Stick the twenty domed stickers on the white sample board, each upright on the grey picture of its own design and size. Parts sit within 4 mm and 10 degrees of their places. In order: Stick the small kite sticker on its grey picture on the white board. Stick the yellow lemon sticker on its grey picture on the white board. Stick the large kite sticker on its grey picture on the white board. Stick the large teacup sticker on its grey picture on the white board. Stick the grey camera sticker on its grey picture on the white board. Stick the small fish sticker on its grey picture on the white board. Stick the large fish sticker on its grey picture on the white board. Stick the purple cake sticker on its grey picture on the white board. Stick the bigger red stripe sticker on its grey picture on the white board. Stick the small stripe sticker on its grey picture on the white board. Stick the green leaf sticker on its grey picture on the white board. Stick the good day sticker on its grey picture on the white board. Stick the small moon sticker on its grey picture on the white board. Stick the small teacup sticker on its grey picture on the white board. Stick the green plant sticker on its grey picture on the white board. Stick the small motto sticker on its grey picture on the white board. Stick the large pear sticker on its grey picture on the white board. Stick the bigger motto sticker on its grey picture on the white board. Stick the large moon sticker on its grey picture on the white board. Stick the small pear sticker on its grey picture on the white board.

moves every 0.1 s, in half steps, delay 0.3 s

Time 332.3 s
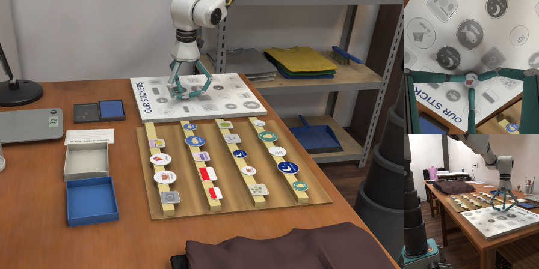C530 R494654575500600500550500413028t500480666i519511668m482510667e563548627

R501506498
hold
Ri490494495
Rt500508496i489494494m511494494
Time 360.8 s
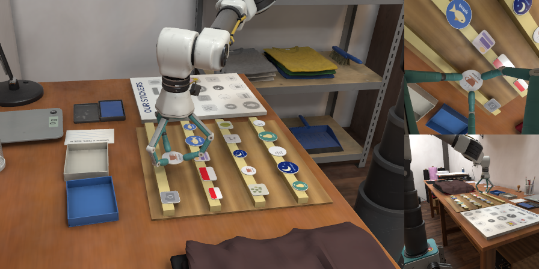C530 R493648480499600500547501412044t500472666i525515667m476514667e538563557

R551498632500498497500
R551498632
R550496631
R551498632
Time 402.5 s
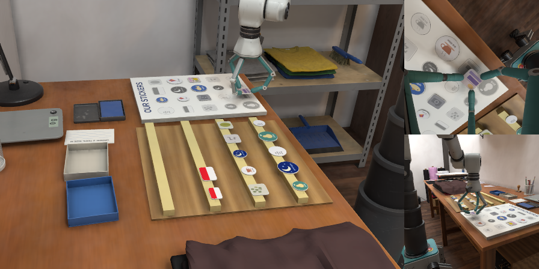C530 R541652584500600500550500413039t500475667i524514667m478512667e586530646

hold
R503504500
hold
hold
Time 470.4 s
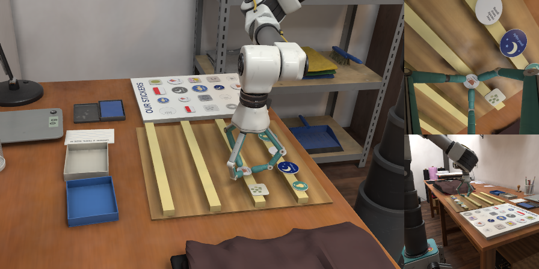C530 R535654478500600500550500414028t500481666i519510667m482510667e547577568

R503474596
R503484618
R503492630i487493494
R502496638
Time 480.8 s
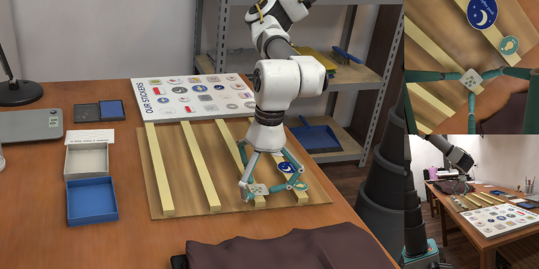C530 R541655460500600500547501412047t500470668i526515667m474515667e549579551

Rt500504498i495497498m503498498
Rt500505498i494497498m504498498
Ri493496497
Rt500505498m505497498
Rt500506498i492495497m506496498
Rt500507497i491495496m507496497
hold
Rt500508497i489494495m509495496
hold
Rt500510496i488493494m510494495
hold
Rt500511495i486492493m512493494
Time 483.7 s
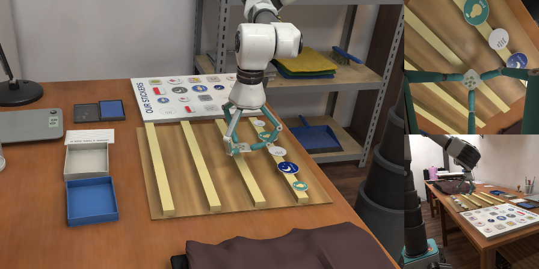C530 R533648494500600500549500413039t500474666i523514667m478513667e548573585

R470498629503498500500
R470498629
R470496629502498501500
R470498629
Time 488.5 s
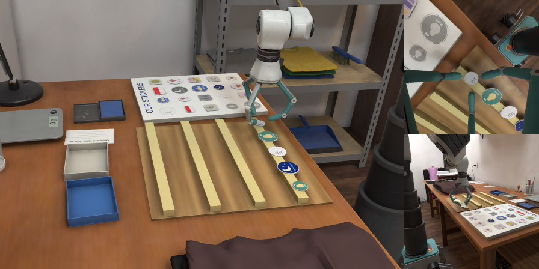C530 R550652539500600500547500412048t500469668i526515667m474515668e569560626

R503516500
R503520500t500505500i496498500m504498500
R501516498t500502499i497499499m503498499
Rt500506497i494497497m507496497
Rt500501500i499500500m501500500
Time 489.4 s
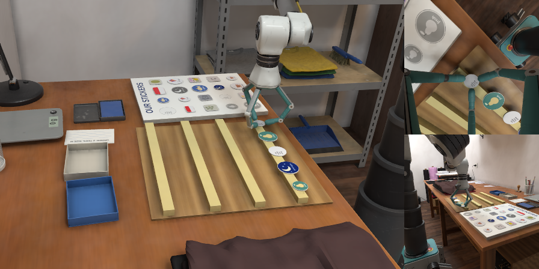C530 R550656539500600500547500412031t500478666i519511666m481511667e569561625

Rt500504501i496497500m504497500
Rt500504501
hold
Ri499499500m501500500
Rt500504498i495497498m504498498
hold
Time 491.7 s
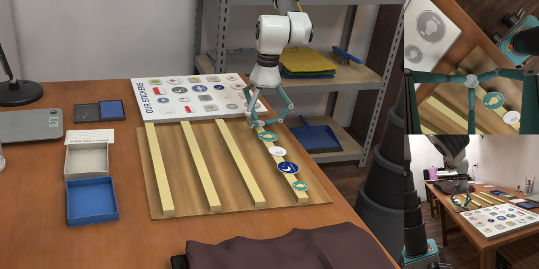C530 R550655539500600500547500412027t500481666i518511667m483510667e569561625

R470466564500498500500
R462474583
R457484592500498500500
R455490590t500497504i504503504m495503504
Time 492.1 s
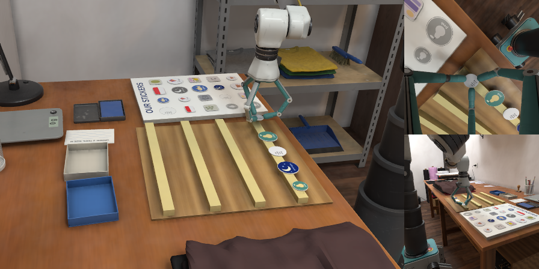C530 R548651542500600500547500412027t500481667i518510667m483510667e570557628

R458494585502498501500t500496504
R471496559
Rm498501501
R498498509
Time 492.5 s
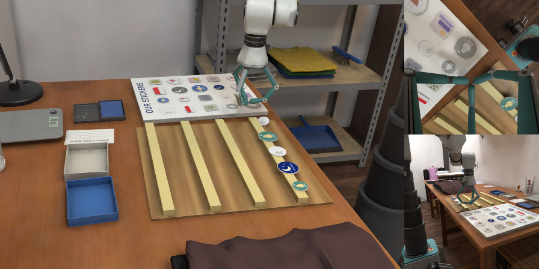C530 R541648557500600500548500412011t500486664i510505664m491505664e575546637

hold
hold
Rt500496500i503502500m496502500
Rt500492500i507504500m493504500
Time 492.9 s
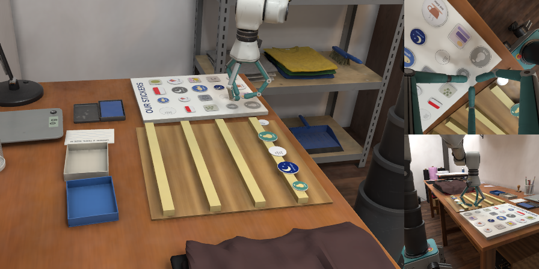C530 R537648564500600500549500413021t500483667i515508668m486508668e577542639

hold
hold
hold
hold
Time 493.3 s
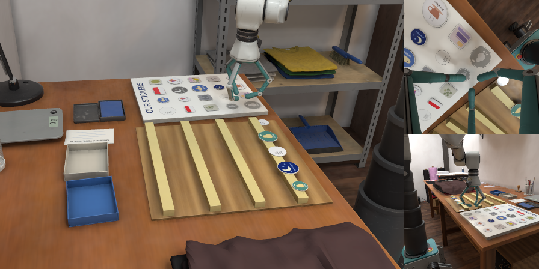C530 R537648565500600500549500413032t500477667i519511668m481511668e577542639

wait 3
Re510508503
Re516518503
Re520524504
Re523526504
R501496498e524528502
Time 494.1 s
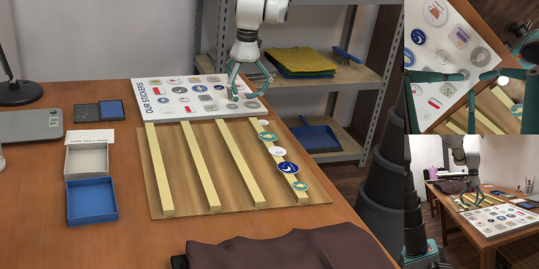C530 R537648565500600500549500413037t500475667i521512668m479512668e577542639

Re526532501
Re527536499
Re530538499
Re531540497
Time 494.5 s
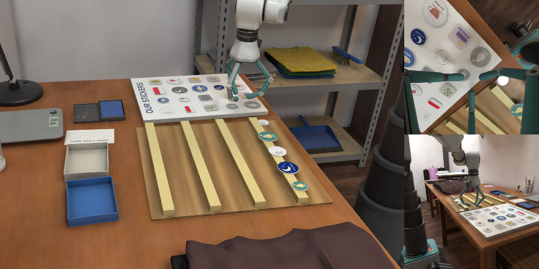C530 R537648564500600500549500413037t500475667i521512668m479512668e581547640

Re532544496
Re535548493
Re539554488
Re543558484
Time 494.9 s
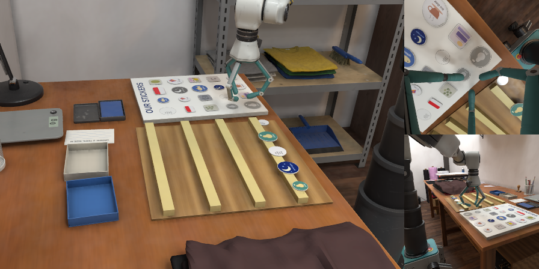C530 R537648564500600500549500413037t500475667i521512668m479512668e585554639

Re545564478
Re546570473
Re547570469
R503492500e535550477
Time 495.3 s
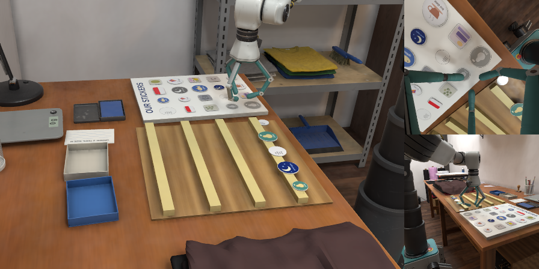C530 R537648564500600500549500413037t500475667i521512668m479512668e591564637

R504482498e517522489
R512466489
R521452478
R542452457
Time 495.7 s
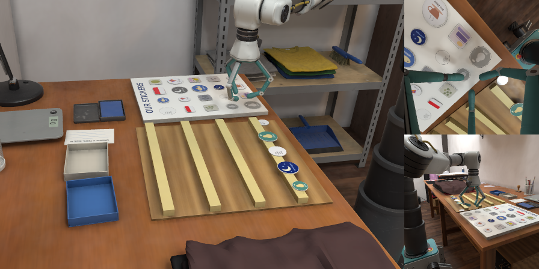C530 R537647564500600500549500413037t500475667i521512668m479512668e599575632

R563462438
R581478422e511542468
R584488419e535576440
R563494438e540574440
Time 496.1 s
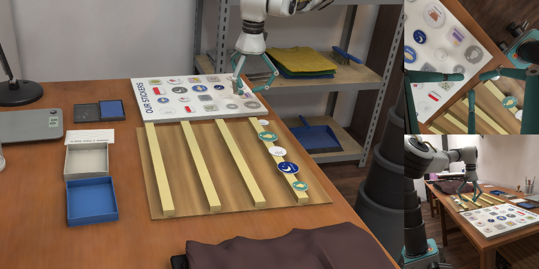C530 R541640560499600500549501413037t500475667i521512668m479512668e598576631

R535498464e531548460
Re515516489
hold
hold
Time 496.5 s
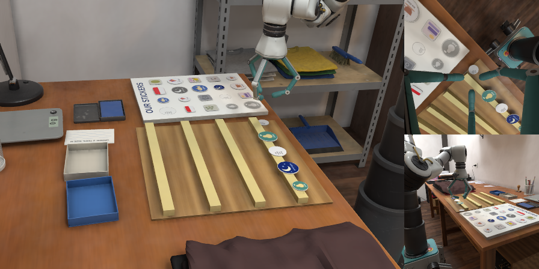C530 R553638548499600500549500413037t500475667i522512668m479512668e602587623

hold
Rt500498503i502501503m498501503
Rt500484517i513508516m487507516
Rt500458529i535520529m465520529
Rt500444527i551530527m449530527
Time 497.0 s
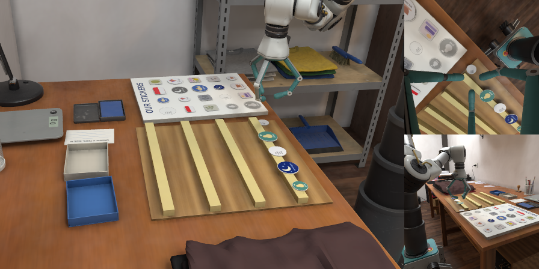C530 R554639548500600500549500413037t500475667i522512668m479512668e604589620

Rt500455514i544526514m455526514
Ri526515502m474515502
Rt500488499i509505499
Rt500493499
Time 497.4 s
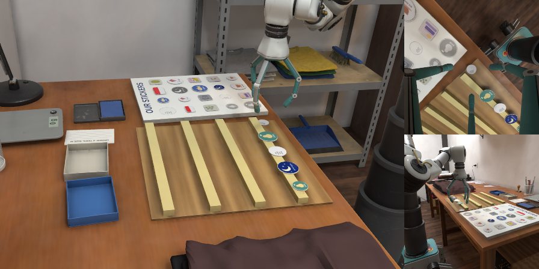C530 R554639548500600500549500413121t500432697i558533697m442533697e604589620

hold
Rt500506500i496497500m504497500
Rt500512500i491495500m509495500
Rt500511500i490494500m510494500
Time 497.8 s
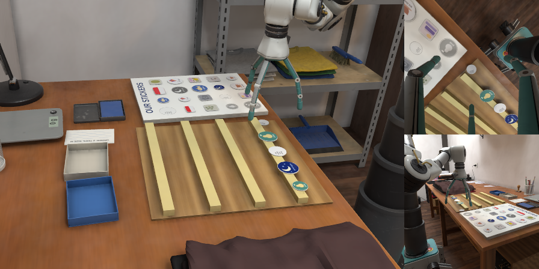C530 R554639548500600500549500413175t500405700i583548699m417548699e604589620

Rt500511500i490494500m510494500
Rt500511500i490494500m510494500
Rt500511500i490494500m510494500
Rt500511500i490494500m510494500
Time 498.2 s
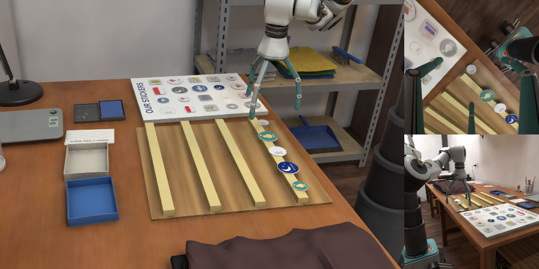C530 R554639548500600500549500413158t500415700i575543700m425543700e604589620

Rt500511500i490494500m510494500
Rt500511500i490494500m510494500
Rt500511500i490494500m510494500
Rt500511500i490494500m510494500
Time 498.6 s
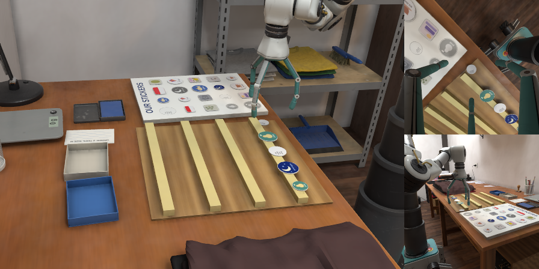C530 R554639548500600500549500413133t500427700i563536700m437536700e604589620

Rt500511500i490494500m510494500
Rt500511500i490494500m510494500
Rt500512500i490494500m511494500
Rt500512500i489494500m511494500
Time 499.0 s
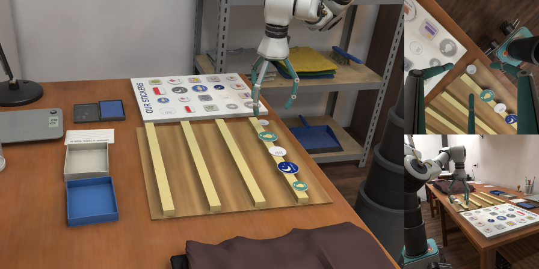C530 R554639548500600500549500413100t500444700i549528700m451528700e604589620

Rt500512500i489494500m511494500
Rt500511500i489494500m511494500
Rt500505499i495497499m505497499
Rt500502500i499500500m501500500
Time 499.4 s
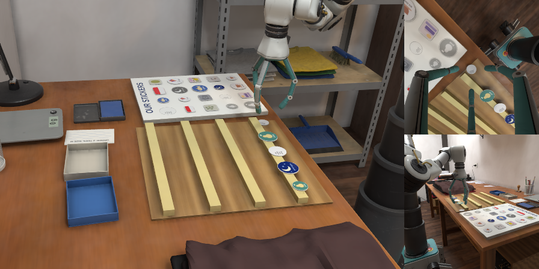C530 R554639548500600500549500413070t500459700i536521700m464520700e604589620

Rt500503499i497499499m503499499
Rt500510498i489494498m511494498
Rt500501500i499500500m500499500
Rt500498501i502501501m498501501
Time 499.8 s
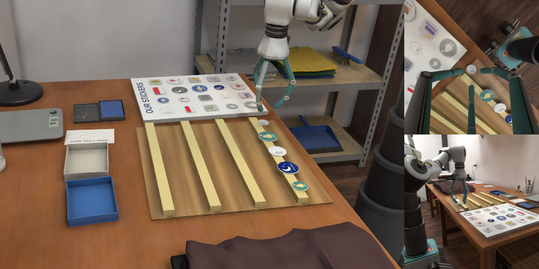C530 R554639548500600500549500413050t500469699i527516699m473515699e604589620

hold
hold
R504494501500514500500e528524479
R505492504500530500500e551548454
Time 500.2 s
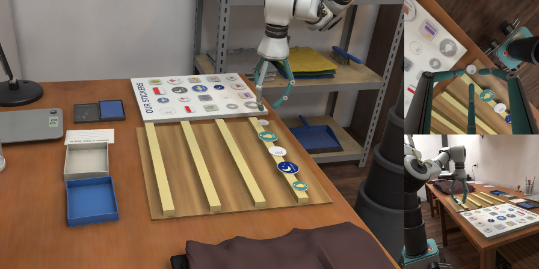C530 R554639548500600500549500413043t500472699i524514699m476514699e604589620

R509494505500542500500e561554447
R509498508500546500500e548534465
R508502509502546501500e533516486
R506506508502546501500e519500503
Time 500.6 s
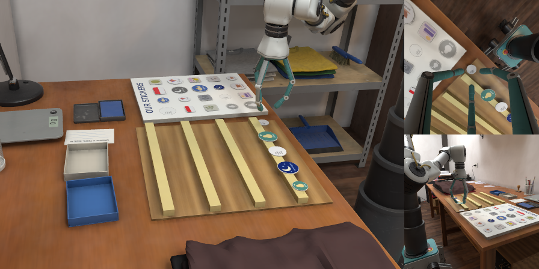C530 R554638548500600500546500411046t500471700i525515699m475515699e607593617

R506508505500546500500e510492513
R506510502500546500500e505486519
R504510501500546500500e500484521
R503510500500546500500e499484520
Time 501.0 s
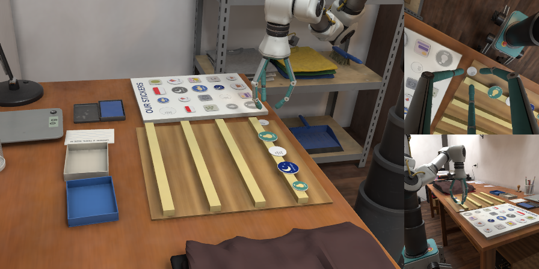C530 R555638549500600500521500402046t500471700i525515699m475515699e613597612

R503512500500546500500e499484520
R503512500500546500500e499484520
R503512500500546500500e498484521
R503510500500546500500e496484520
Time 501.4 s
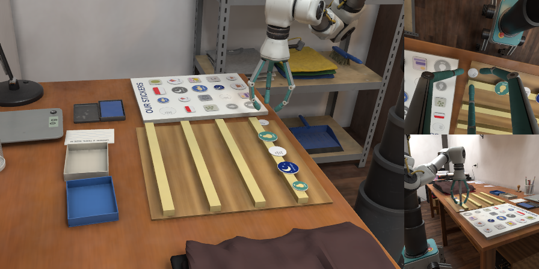C530 R555641550500600500490500400046t500471700i525515699m475515699e613595615

R503510500500546500500e496484520
R501512498500544500500e497484519
R501518498500530500500e498482521
R501524498e498482521
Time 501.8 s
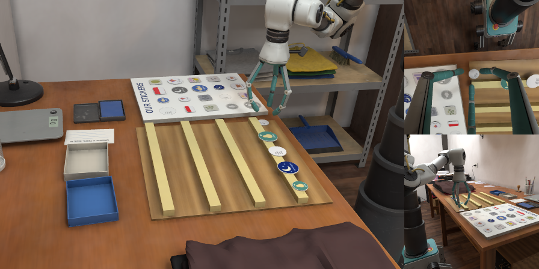C530 R556643551500600500463500407046t500471700i525515699m475515699e612593618

R503522500e500486518
R504514498e502492513
hold
hold
